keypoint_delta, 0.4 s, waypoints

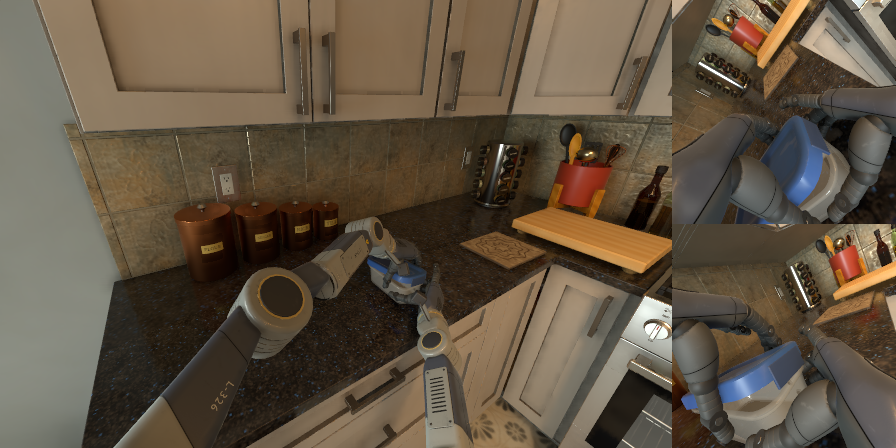R 201 472 635, -44 30 85, 80 -30 52, 96, tips 25 -8 124, 27 143 96, 3 77 128, -14 70 124, -31 110 98. L 183 441 650, 7 95 32, -86 22 -46, 96, tips 22 12 123, 21 -105 124, 4 -99 127, -16 -131 110, -34 -114 95. Camera 506, 0 41 91, 100 0 0

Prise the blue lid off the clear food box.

R500503500506498505495503497t493518502i500500500m500493498r502486496l500501499 L494477497510497503489503494t500493502i500508502m500509500r500500500l499498497
